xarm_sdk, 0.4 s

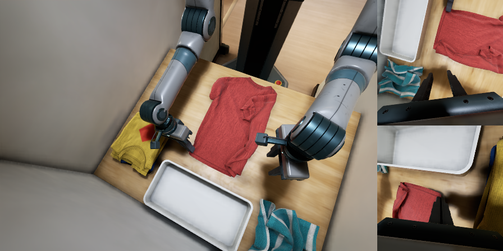R 652 -164 21, 14 40 -90, -10 -90 -42, 2. L 649 120 165, 7 -3 -100, -96 -27 -6, 46. Camera 789 -23 812, -27 -21 -94, -31 94 -12
right.set_servo_cartesian([651.8, -163.5, 21.3, -155.1, -4.9, -8.8])
right.set_gripper_position(16)
left.set_servo_cartesian([648.5, 120.5, 165.1, -176.4, -3.0, -74.7])
left.set_gripper_position(304)

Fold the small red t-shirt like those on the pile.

right.set_servo_cartesian([651.7, -163.5, 21.4, -155.0, -4.9, -8.8])
right.set_gripper_position(4)
left.set_servo_cartesian([654.2, 153.6, 147.6, -178.3, -3.4, -89.6])
